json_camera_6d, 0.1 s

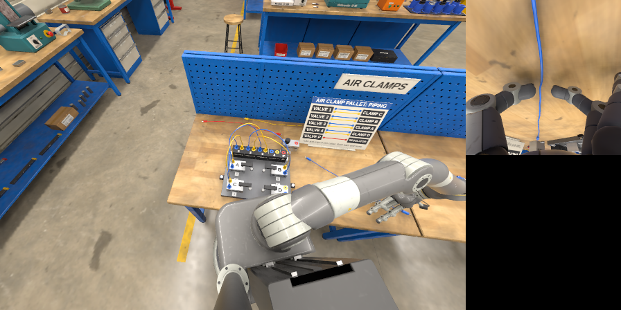R 779 235 882, -27 38 89, -62 64 -46, 25, tips 0 -25 158, 30 122 159, 0 23 159, -30 123 158. Base. Camera 890, 0 -52 -85
{"arm": {"position": [0.779, 0.235, 0.882], "rotation": [0.741, 0.668, -0.063, -0.616, 0.641, -0.458], "gripper": 0.025, "thumb": [0.000, -0.025, 0.158], "index": [0.030, 0.122, 0.159], "middle": [0.000, 0.023, 0.159], "ring": [-0.030, 0.123, 0.158]}, "base": [0.000, 0.000, 0.000]}

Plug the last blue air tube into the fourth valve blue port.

{"arm": {"position": [0.779, 0.234, 0.881], "rotation": [0.741, 0.668, -0.063, -0.617, 0.641, -0.456], "gripper": 0.026, "thumb": [0.000, -0.025, 0.157], "index": [0.030, 0.124, 0.157], "middle": [0.000, 0.024, 0.160], "ring": [-0.030, 0.125, 0.157]}, "base": [0.000, 0.000, 0.000]}
